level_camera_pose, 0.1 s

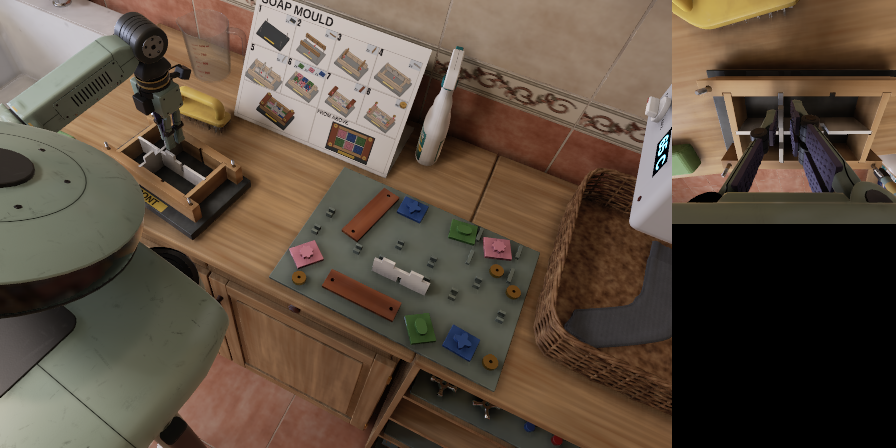R -308 817 780, 0 100 0, 81 0 -58, 16. Base. Camera 911, 6 82 57, 100 -7 0
R423704445500600500581500442016 B500500500

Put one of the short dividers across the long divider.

R430697441500600500577500436024 B500500501
